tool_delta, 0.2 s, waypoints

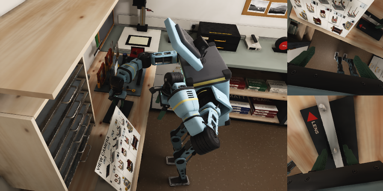R -143 1096 1085, 0 100 1, -97 0 24, 45. L 107 822 787, -26 97 -1, -4 0 100, 110. Base. Camera 1175, 2 68 73, 100 -3 0

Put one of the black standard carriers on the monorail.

R504498469503503500500 L500500500
